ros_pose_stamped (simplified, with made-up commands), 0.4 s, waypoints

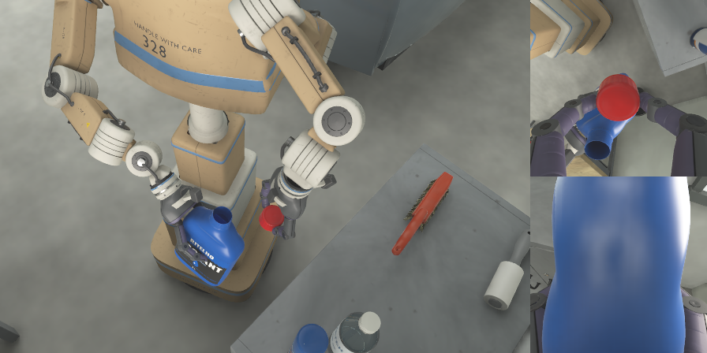R 437 238 208, 29 75 -59, 96 -23 18, 59, tips 0 -43 146, 0 33 146. L 381 347 336, 3 -19 -98, 72 69 -12, 39, tips 0 28 145, 0 -28 146. Camera 752 446 1137, -48 -16 -86, -38 92 5
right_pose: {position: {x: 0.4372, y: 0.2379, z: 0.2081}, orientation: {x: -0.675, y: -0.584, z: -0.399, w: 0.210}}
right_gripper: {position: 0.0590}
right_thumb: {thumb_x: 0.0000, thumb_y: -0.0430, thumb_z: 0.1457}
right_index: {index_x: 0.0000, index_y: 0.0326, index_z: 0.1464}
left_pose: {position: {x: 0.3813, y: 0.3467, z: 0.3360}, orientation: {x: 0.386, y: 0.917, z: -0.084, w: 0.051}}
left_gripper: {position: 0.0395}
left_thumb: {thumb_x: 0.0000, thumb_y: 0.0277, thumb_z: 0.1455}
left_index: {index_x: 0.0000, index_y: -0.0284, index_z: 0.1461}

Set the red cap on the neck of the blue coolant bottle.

right_pose: {position: {x: 0.4369, y: 0.2373, z: 0.2100}, orientation: {x: -0.675, y: -0.585, z: -0.398, w: 0.209}}
right_gripper: {position: 0.0437}
right_thumb: {thumb_x: 0.0000, thumb_y: -0.0099, thumb_z: 0.1380}
right_index: {index_x: 0.0000, index_y: -0.0123, index_z: 0.1273}
left_pose: {position: {x: 0.4121, y: 0.2738, z: 0.4069}, orientation: {x: 0.306, y: 0.944, z: -0.092, w: 0.081}}
left_gripper: {position: 0.0246}
left_thumb: {thumb_x: 0.0000, thumb_y: 0.0033, thumb_z: 0.1366}
left_index: {index_x: 0.0000, index_y: 0.0058, index_z: 0.1321}
